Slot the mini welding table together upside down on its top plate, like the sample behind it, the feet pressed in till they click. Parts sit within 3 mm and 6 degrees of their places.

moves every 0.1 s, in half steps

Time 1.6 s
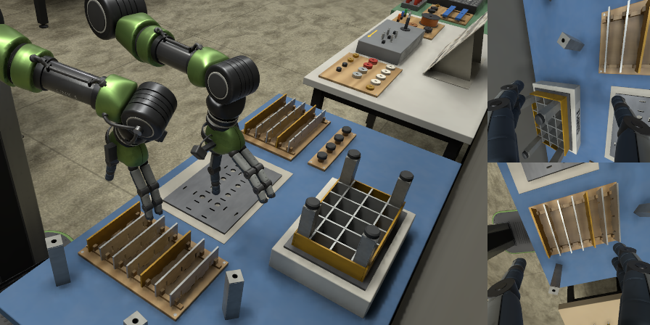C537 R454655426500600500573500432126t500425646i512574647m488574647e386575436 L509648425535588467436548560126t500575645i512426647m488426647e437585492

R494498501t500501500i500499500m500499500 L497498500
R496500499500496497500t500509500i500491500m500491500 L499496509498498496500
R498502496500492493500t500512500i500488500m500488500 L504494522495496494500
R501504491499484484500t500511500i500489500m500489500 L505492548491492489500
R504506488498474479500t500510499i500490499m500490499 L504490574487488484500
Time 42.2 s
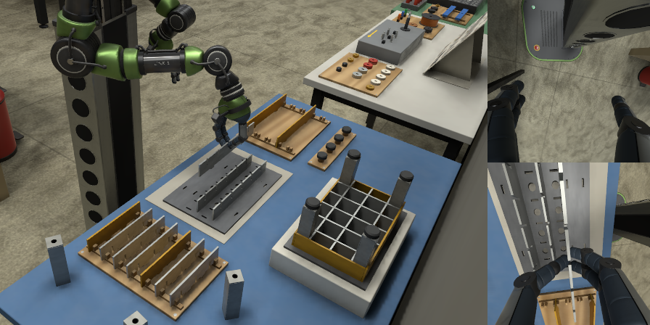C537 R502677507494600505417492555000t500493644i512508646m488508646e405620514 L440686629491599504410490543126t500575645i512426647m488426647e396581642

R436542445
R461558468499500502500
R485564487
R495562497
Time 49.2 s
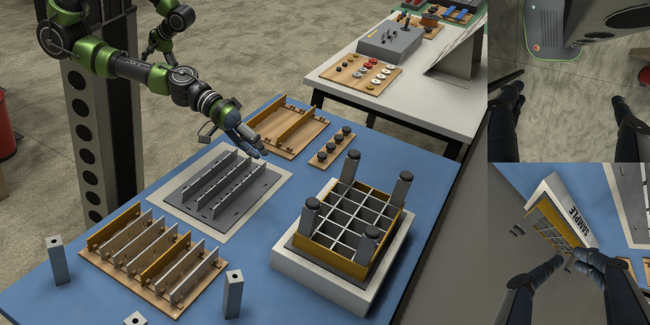C537 R522652468577561482473557577014t500484646i512515647m488515646e397616527 L440686629491599504410490543126t500575645i512426647m488426647e396581642

R525482527506462475500
R518502530506456492500
R507526517502454511500
R491546491495456531500
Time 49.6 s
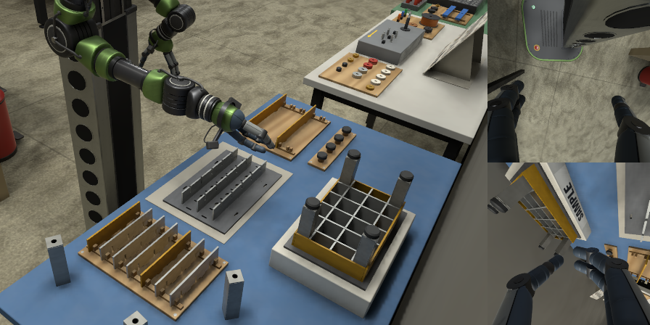C537 R525652473582557502458558570014t500484646i512515647m488515646e400617531 L440686629491599504410490543126t500575645i512426647m488426647e396581642

R466564454487464550500
R433572414480474559500
R404568383475482563500
R379556373475490560500
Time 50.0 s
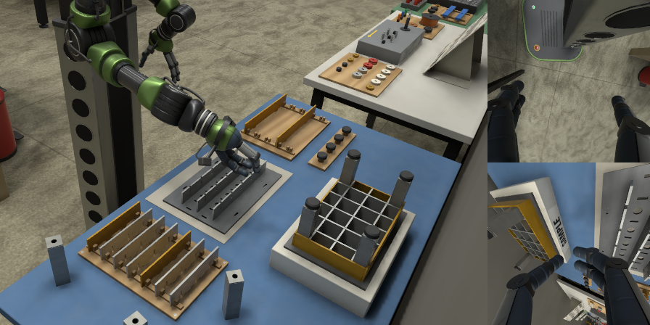C537 R514663460560580505432547556014t500484646i512515647m488515646e411619532 L440686629491599504410490543126t500575645i512426647m488426647e396581642

R364546377478496555500
R355536390483500552500
R352530405487502547500
R352524422492504543500
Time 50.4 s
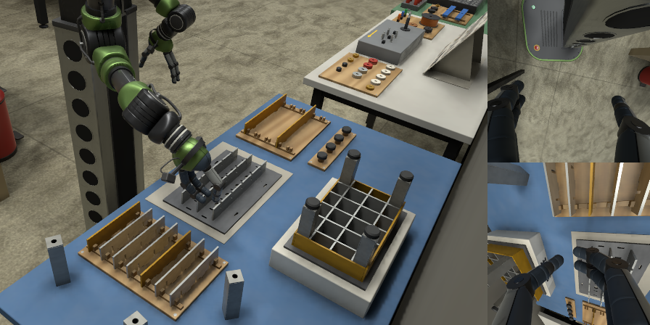C537 R491670442536593497421532552014t500484646i512515647m488515646e419620531 L440686629491599504410490543126t500575645i512426647m488426647e396581642

R354520436494504540500
R360516448498504538500
R368512461500502534500
R379510471503502531500
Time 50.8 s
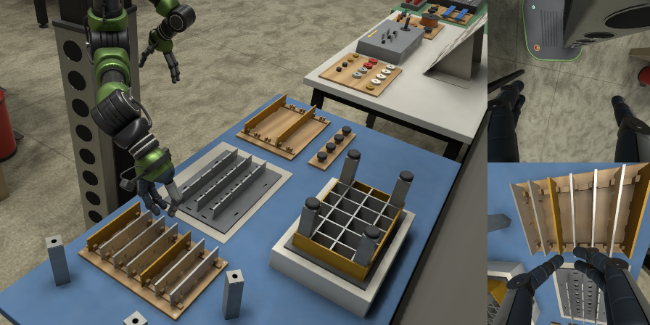C537 R467673434517598496417516554014t500484646i512515647m488515646e424621530 L440686629491599504410490543126t500575645i512426647m488426647e396581642

R389508480503502527500
R402506487504502522500
R417502493503502520500
R432502496504502515500
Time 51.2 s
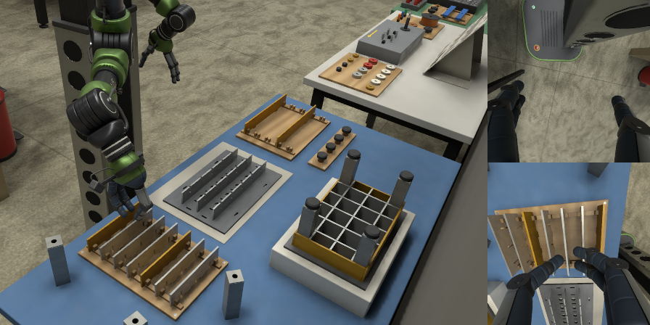C537 R451674432505600498417505555014t500484646i512515647m488515646e426621529 L440685629491599504410490543126t500575645i512426647m488426647e396581642

R448500498504502512500
R464500499503502510500
R478500499
R490500500
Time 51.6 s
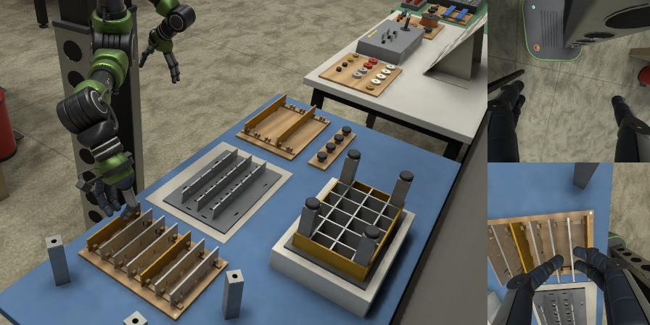C537 R445674432500600500417500556014t500484646i512515647m488515646e427621528 L440686629491599504410490543126t500575645i512426647m488426647e396581642

hold
hold
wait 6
R499528502
R499558502
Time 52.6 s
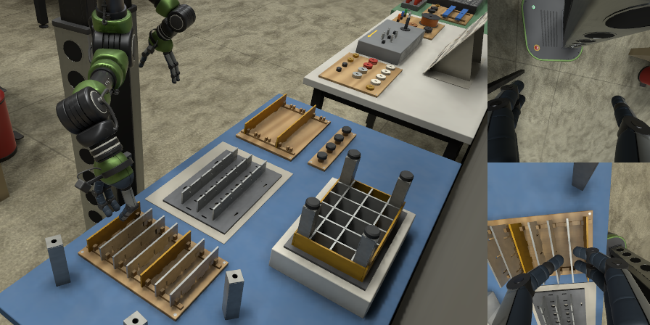C537 R445674432500600500417500556014t500484646i512515647m488515646e427621528 L440685629491599504410490543126t500575645i512426647m488426647e396581642

R498578503
R499580502500498500500
R499570502
R502556501
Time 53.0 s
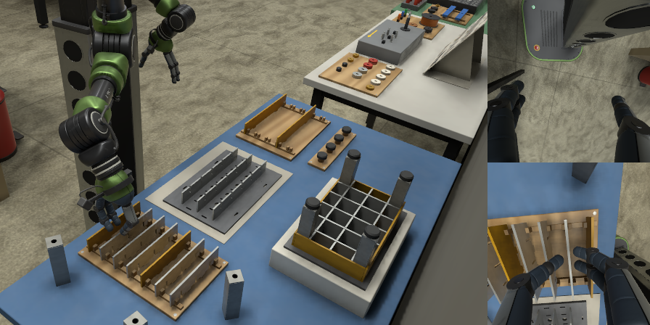C537 R444687432500600500417500556014t500484646i512515647m488515646e427621527 L440685629491599504410490543126t500575645i512426647m488426647e396581642

R502536501500500500500
hold
hold
hold
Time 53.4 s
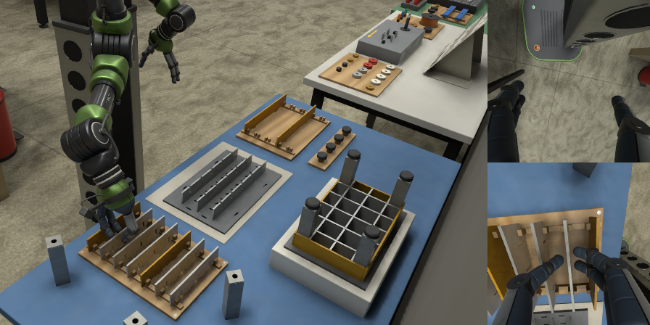C537 R444691432500600500417500556014t500484646i512515647m488515646e427621527 L440686629491599504410490543126t500575645i512426647m488426647e396581642

R500500500
hold
Rt500505500i500495500m500495500
hold
Rt500506500i500495500
Rt500506500i500495500m500495500
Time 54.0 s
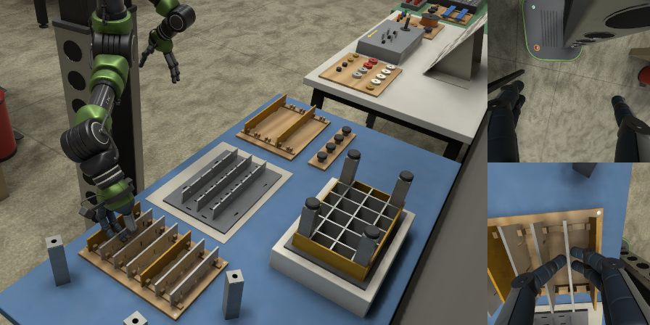C537 R444692432500600500417500556005t500489646i512510647m488510646e427621527 L440686629491599504410490543126t500575645i512426647m488426647e396581642

Rt500506500i500495500m500495500
Rt500503500i500495500m500495500
Rt500506497i500496498m500496498
Rt500516491i500488494m500489494
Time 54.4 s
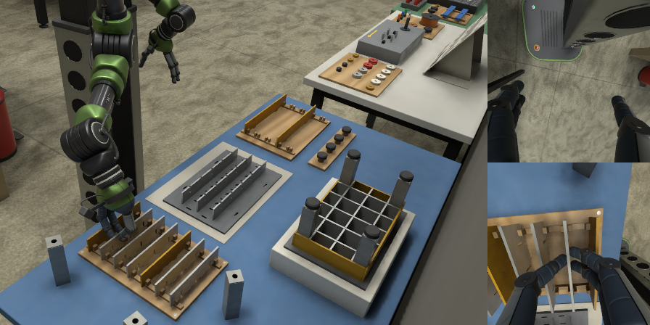C537 R444691432500600500417500556000t500491646i512508647m488508647e427621527 L440686629491599504410490543126t500575645i512426647m488426647e396581642

Rt500525484i500481489m500482490
Rt500527483i500479488m500479489
Ri500478488
Rt500525485m500479489
hold
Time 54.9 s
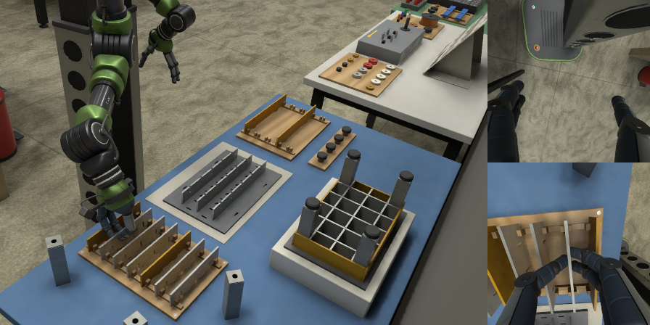C537 R444692432500600500417500556000t500493645i512508646m488508646e427621527 L440685629491599504410490543126t500575645i512426647m488426647e396581642

hold
R503480500
R503450500
R503420502500498500500
R507402507500494500500
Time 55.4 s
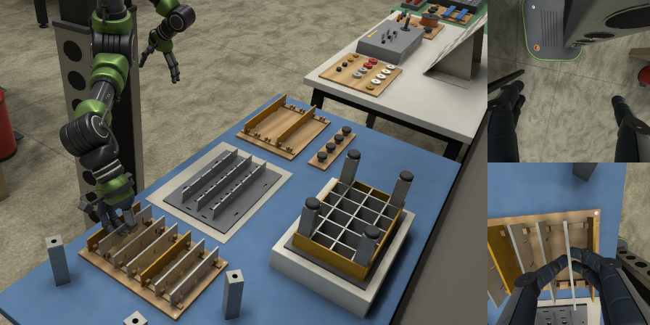C537 R445686432500600500417500556000t500493645i512508646m488508646e427621527 L440685628491599504410490543126t500575645i512426647m488426647e396581642

R518414520502484501500
R533442533500470503500
R545470547502460504500
R555488554502452504500
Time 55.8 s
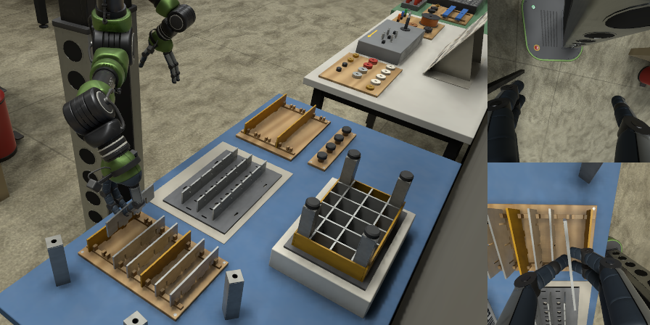C537 R449675436499600500410499544000t500493645i512508646m488508646e426621530 L440686629491599504410490543126t500575645i512426647m488426647e396581642

R557496558502450504500
R557498558500448503500
R559500559500448503500
R559498559500448503500
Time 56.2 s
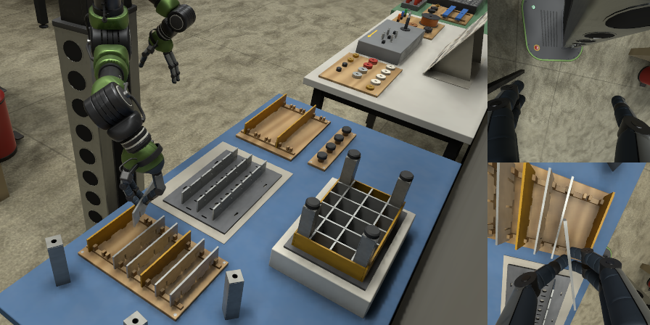C537 R458675445496600499402496517000t500493645i512508646m488508646e423620533 L440685629491599504410490543126t500575645i512426647m488426647e396581642

R562498561502450504500
R564498565502450504500
R569500568502450504500
R573500573503448502500
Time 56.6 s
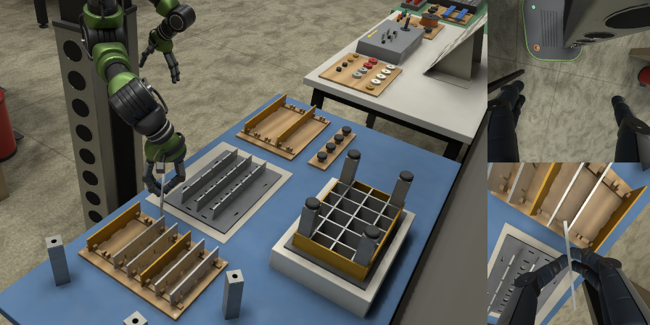C537 R468675455494600498401493489000t500493645i512508646m488508646e419620533 L440686629491599504410490543126t500575645i512426647m488426647e396581642

R580500581502448501500
R589498589502450501500
R596498597500452503500
R602498601502454504500
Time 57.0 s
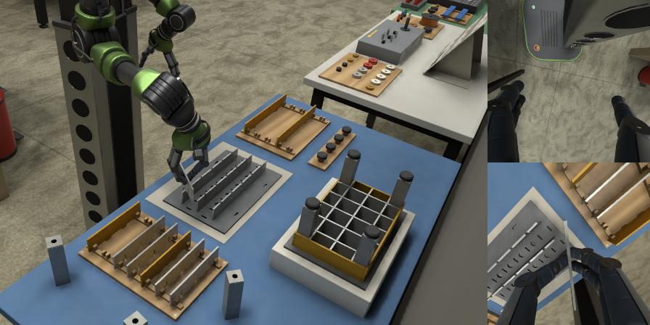C537 R481675469492600496408492462000t500493645i512508646m488508646e414620530 L440686629491599504410490543126t500575645i512426647m488426647e396581642

R606498604503456502500
R606498607503456502500t500524486m500478488
R608498608503458502500
R608498608503458502500
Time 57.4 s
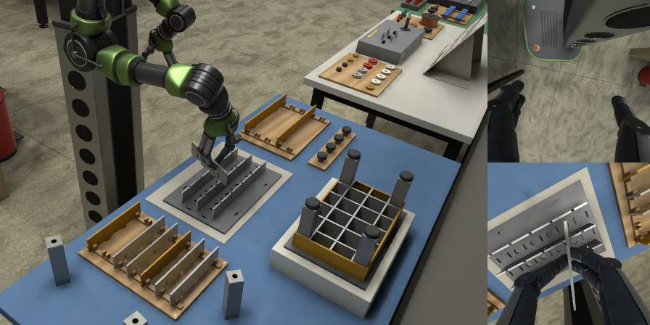C537 R498675486491599495420490440000t500493645i512508646m488508646e415621521 L440686629491599504410490543126t500575645i512426647m488426647e396581642

R608500608503458502500
R608498608503458502500
R602506601502462501500
R590518591502466501500
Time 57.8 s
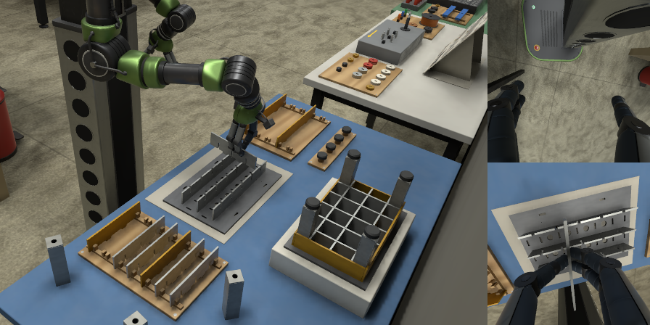C537 R515675503491599493437488424000t500493645i512508646m488508646e426622514 L440686629491599504410490543126t500575645i512426647m488426647e396581642

R568532567502474501500
R540544540
R519540518
R505526506
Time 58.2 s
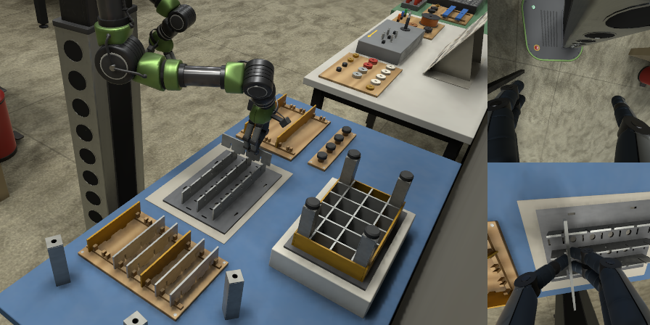C537 R523680511490599492446488417000t500493645i512508646m488508646e434622513 L440686629491599504410490543126t500575645i512426647m488426647e396581642

hold
hold
R498500499
hold
hold
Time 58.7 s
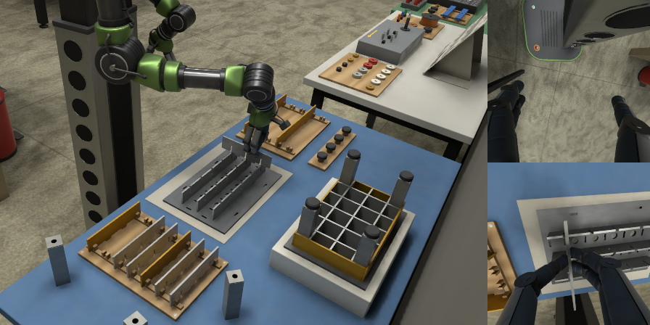C537 R523683511491599492446489417000t500493645i512508646m488508646e434622513 L440686629491599504410490543126t500575645i512426647m488426647e396581642

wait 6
R502506501499500502500
R504512501498502503500
R504520501
R503522500
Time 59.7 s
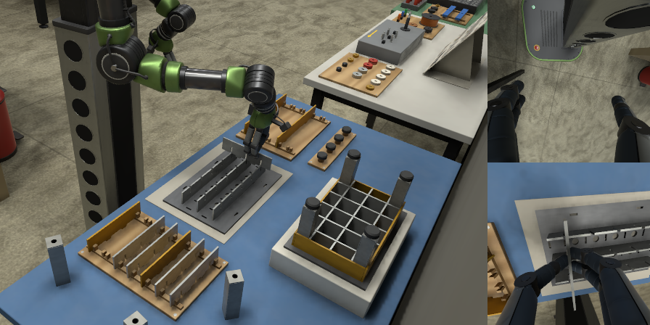C537 R524684511490599492445487417000t500493645i512508646m488508646e435622513 L440686629491599504410490543126t500575645i512426647m488426647e396581642

R500524500
R500524500
R500522500
R500520500
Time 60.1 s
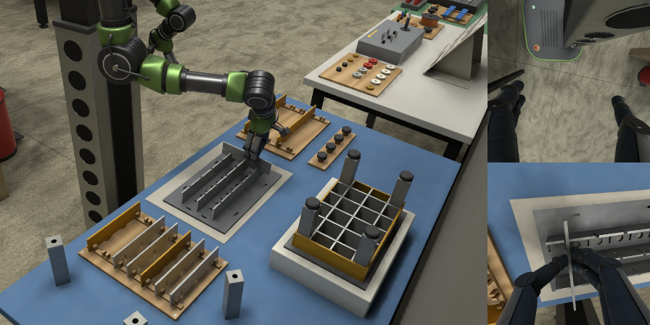C537 R524688511489599491445487417000t500493645i512508646m488508646e435622513 L440686629491599504410490543126t500575645i512426647m488426647e396581642

R500512500t500523487m500477487
hold
hold
hold
R498506499501500498500
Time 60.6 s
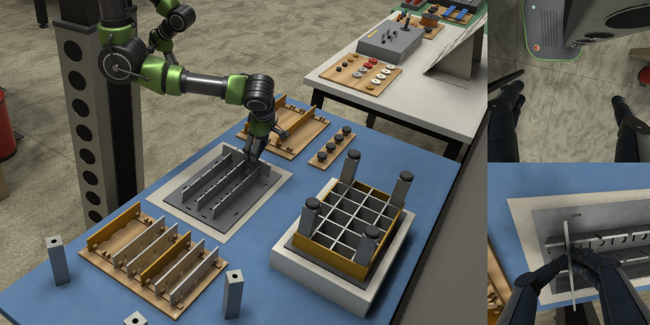C537 R524690511490599491445487417000t500493645i512508646m488508646e435622513 L440686629491599504410490543126t500575645i512426647m488426647e396581642

R498512499504500498500
R498514499
R500512500
R500508500496500502500
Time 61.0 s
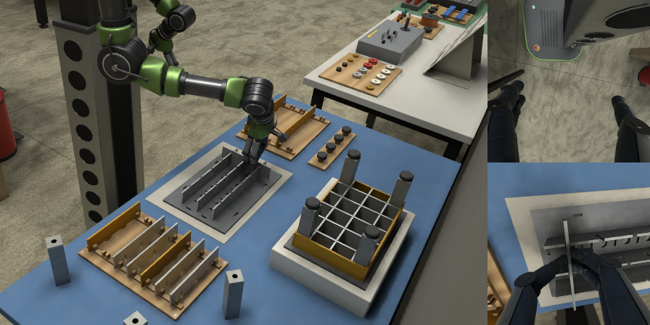C537 R524692511490599493445489417000t500493645i512508646m488508646e435622513 L440686629491599504410490543126t500575645i512426647m488426647e396581642

R500506503491500506500
R499506502494500505500
R500506500500500500500
R498506499504500498500
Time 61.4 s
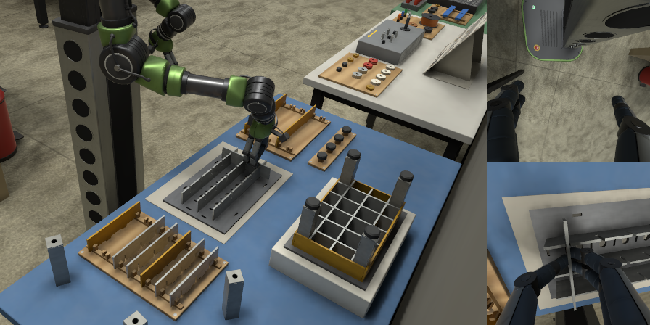C537 R524693512489599490445485418000t500493645i512508646m488508646e436622513 L440686629491599504410490543126t500575645i512426647m488426647e396581642

hold
hold
hold
R500500500495500504500
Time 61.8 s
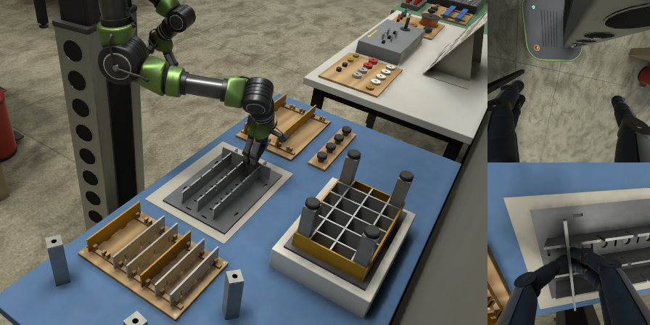C537 R524693512490599491445487417000t500493645i512508646m488508646e436622513 L440686629491599504410490543126t500575645i512426647m488426647e396581642

R500494500488500506500
R502496501488500506500
R500500500
R500502500504500498500
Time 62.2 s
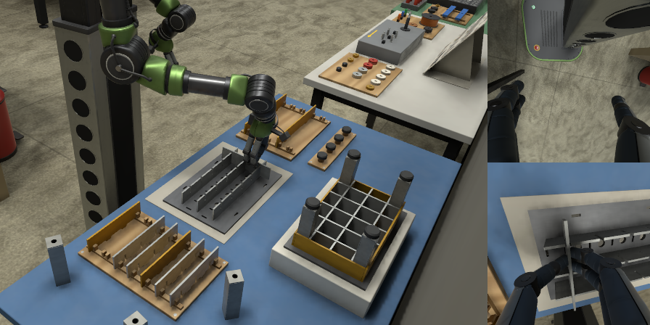C537 R524692511487598486446481418000t500493645i512508646m488508646e437622513 L440686629491599504410490543126t500575645i512426647m488426647e396581642

R498502499512500494500
R498502499518500488500
R500502497518500488500
R498504499508500496500
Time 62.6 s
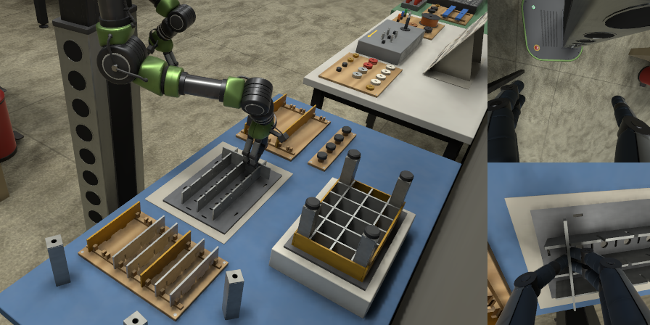C537 R524693511492599493445490417000t500493645i512508646m488508646e435622513 L440686629491599504410490543126t500575645i512426647m488426647e396581642

R500506500496500502500
R502508501491500506500
hold
R500506500
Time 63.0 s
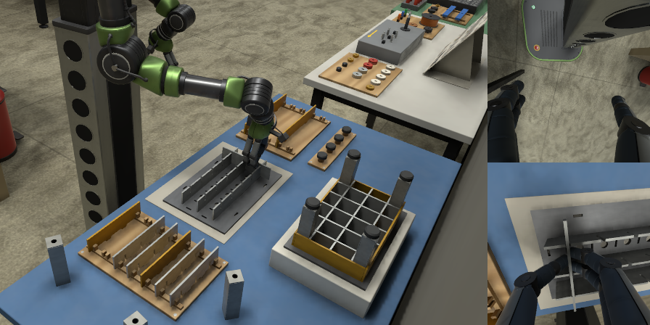C537 R524693511491599491445488417000t500493645i512508646m488508646e435622513 L440686629491599504410490543126t500575645i512426647m488426647e396581642

hold
hold
R500498497506500495500
R500494497511500491500
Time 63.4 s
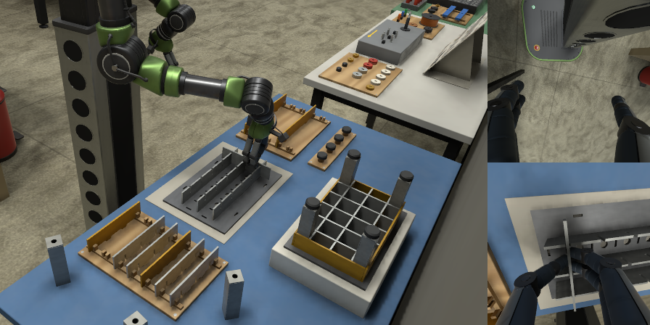C537 R524692511492599492445489417000t500493645i512508646m488508646e435622513 L440686629491599504410490543126t500575645i512426647m488426647e396581642

R500496497511500491500
R501500498
R502502501496500502500
R502502501487500508500
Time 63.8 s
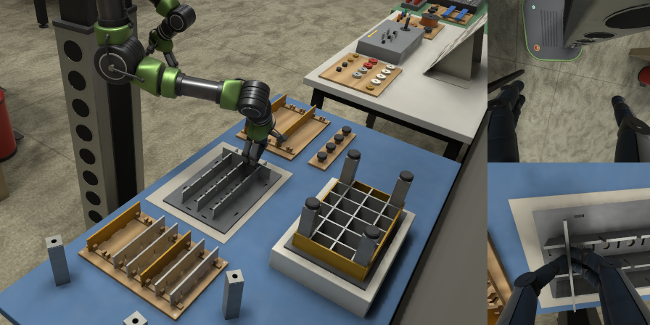C537 R524693511494600495445493417000t500493645i512508646m488508646e433622513 L440685629491599504410490543126t500575645i512426647m488426647e396581642

R503500502482500512500
R502500501482500512500
R500504500492500504500
R498504499504500498500
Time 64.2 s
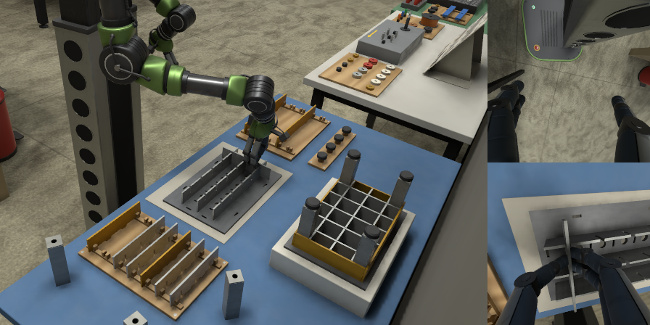C537 R524693511489599487446483418000t500493645i512508646m488508646e436622513 L440686629491599504410490543126t500575645i512426647m488426647e396581642

R498504499
R498504499
hold
R500500500501500498500
hold
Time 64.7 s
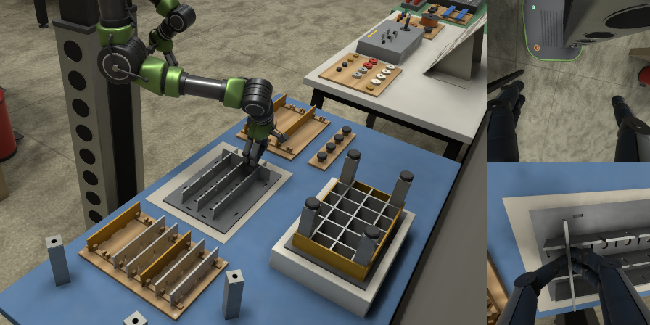C537 R524694511491599490445487417000t500493645i512508646m488508646e435622513 L440686629491599504410490543126t500575645i512426647m488426647e396581642

hold
hold
R500500500t500512495i500488495m500487494
R500502500t500501500i500499500m500499500
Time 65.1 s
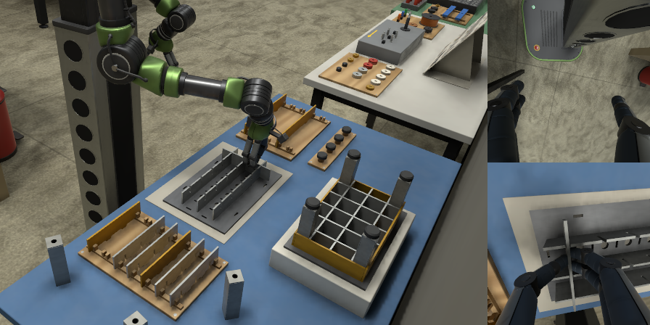C537 R524694511491599491445487417000t500492645i512508646m488508646e435622513 L440685629491599504410490543126t500575645i512426647m488426647e396581642

Rt500499500i500501500m500501500
R500500500t500497500i500503500m500503500
R500492500t500496499i500503499m500503499
R498480499t500494499i500505499m500505499
R498450496t500494500i500504500m500504500
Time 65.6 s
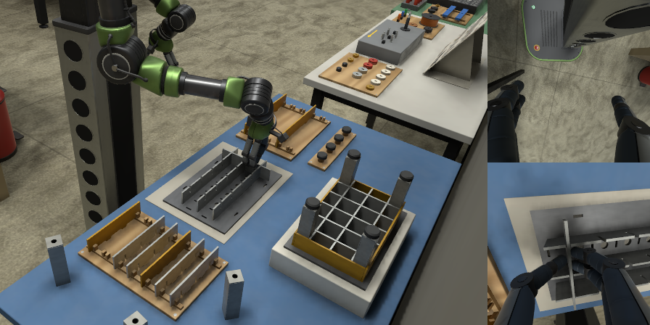C537 R524693511492599491445487417007t500488645i512512646m488512646e435622513 L440686629491599504410490543126t500575645i512426647m488426647e396581642

R491428491500504500500
R475428470500516500500t500498501
R452446444501530498500i500501500
R435470422500542497500
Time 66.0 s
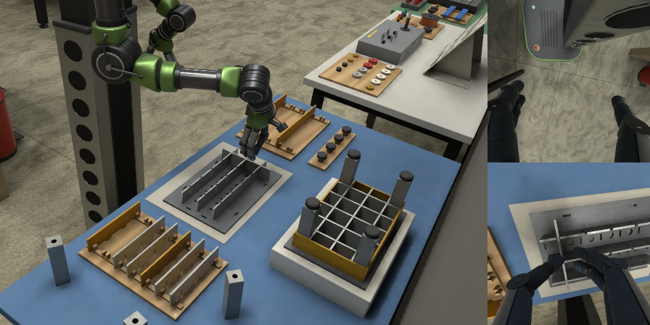C537 R521682508491599491440488421014t500484645i512514646m488515646e430622513 L440686629491599504410490543126t500575645i512426647m488426647e396581642

R424486410501548496500
R421494408500550497500
R422498406500550497500
R421500408498548496500
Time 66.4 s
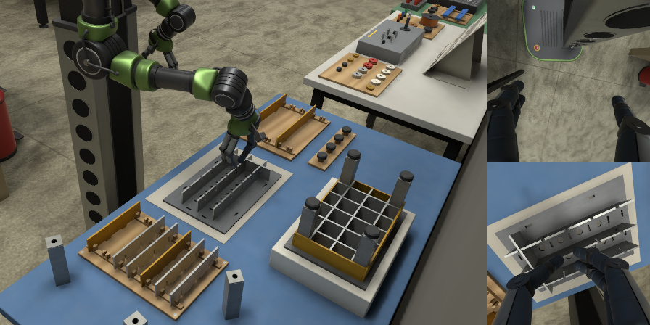C537 R509680493492600495421490440014t500484646i512515646m488515646e419622517 L440686629491599504410490543126t500575645i512426647m488426647e396581642

R422502406498550496500
R421502408498550496500
R422500406498550496500
R422500406498550496500
